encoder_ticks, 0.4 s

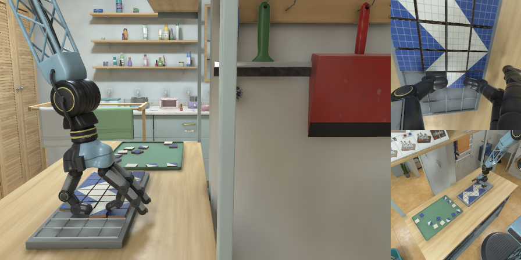R joints 14 53 3 103 1 16 -19, 735 -121 30, 14 2 -99, 98 11 14, 32, tips 0 -29 158, 30 109 169, 0 26 160, -30 109 169. Torso joints 665. Camera 1041 -839 364, -10 98 -18, 99 10 0
2202,2653,2083,3224,2054,2227,1832,32,0,-29,158,30,109,169,0,26,160,-30,109,169,665

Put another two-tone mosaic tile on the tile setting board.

2199,2655,2080,3217,2053,2241,1834,34,0,-30,158,30,109,168,0,27,160,-30,108,169,665
